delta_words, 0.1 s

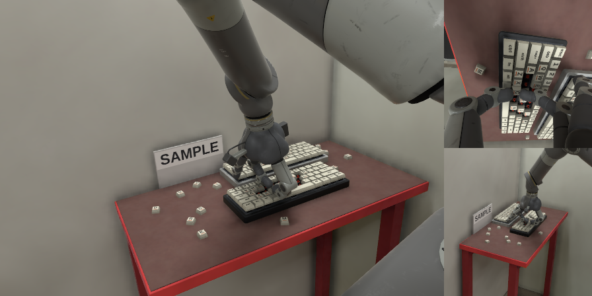R 88 403 706, 15 97 17, -50 -7 86, 10, tips 0 -20 158, 30 112 167, 0 13 160, -30 111 167. Camera 443, -3 38 92, 100 8 0

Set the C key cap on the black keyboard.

R down 1 tipaway 0 open 2t500498500i500499500m500502500r500500500
